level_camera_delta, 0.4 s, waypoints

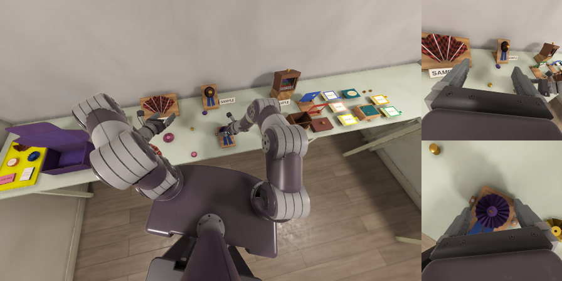R 103 856 492, -39 85 35, 67 0 74, 94. L -250 640 458, 32 37 87, 94 -23 -24, 94. Camera 906, 0 90 43, 100 0 0

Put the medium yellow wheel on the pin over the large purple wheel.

R555453520500510500500 L500500500500500500500
